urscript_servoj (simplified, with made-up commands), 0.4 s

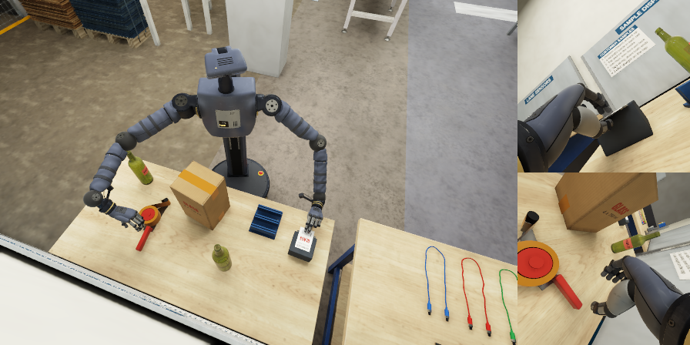R joints 72 58 -71 50 122 -79 -114, 604 -461 179, 34 1 -94, -3 100 0, 56, tips 15 11 125, 21 82 126, 4 82 126, -12 83 121, -28 84 109. L joints 37 55 -77 56 56 58 19, 619 401 80, 83 -35 -43, -39 17 -90, 15, tips 16 -31 125, 24 -58 126, 6 -63 125, -10 -40 66, -22 -39 60. Torso joints 644. Base. Camera 1064 114 1320, -55 3 -84, 4 100 1
right: servoj([1.2496, 1.0143, -1.2360, 0.8687, 2.1214, -1.3721, -1.9859])
right: rq_move(107)
right: set_thumb([0.015, 0.011, 0.125])
right: set_index([0.021, 0.082, 0.126])
right: set_middle([0.004, 0.082, 0.126])
right: set_ring([-0.012, 0.083, 0.121])
right: set_little([-0.028, 0.084, 0.109])
left: servoj([0.6377, 0.9584, -1.3464, 0.9790, 0.9804, 1.0175, 0.3325])
left: rq_move(216)
left: set_thumb([0.016, -0.031, 0.125])
left: set_index([0.024, -0.058, 0.126])
left: set_middle([0.006, -0.063, 0.125])
left: set_ring([-0.010, -0.040, 0.066])
left: set_little([-0.022, -0.039, 0.060])
set_torso([0.644])
set_base([0.000, 0.000, 0.0000])

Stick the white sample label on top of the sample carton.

right: rq_move(108)
right: set_thumb([0.016, 0.011, 0.125])
right: set_index([0.021, 0.083, 0.126])
right: set_little([-0.028, 0.085, 0.109])
left: servoj([0.6378, 0.9578, -1.3463, 0.9785, 0.9806, 1.0165, 0.3325])
left: rq_move(255)
left: set_thumb([0.015, -0.039, 0.125])
left: set_index([0.024, -0.051, 0.126])
left: set_middle([0.006, -0.055, 0.125])
left: set_ring([-0.010, -0.041, 0.066])
left: set_little([-0.021, -0.039, 0.060])
set_base([0.000, 0.000, 0.0001])
